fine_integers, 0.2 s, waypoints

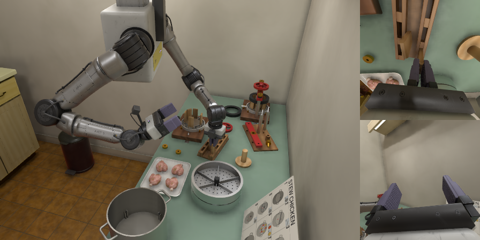R 199 -324 1256, 82 28 49, 28 -96 9, 94. L 361 -22 916, 0 0 -100, 91 -40 0, 8. Base. Camera 308 -1129 1757, -9 84 -54, 99 11 0
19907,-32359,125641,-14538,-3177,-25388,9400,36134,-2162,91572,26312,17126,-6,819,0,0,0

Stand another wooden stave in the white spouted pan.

19907,-32359,125642,-14539,-3177,-25387,9400,36214,-2219,94172,26302,17125,5,19,-3,-3,-2
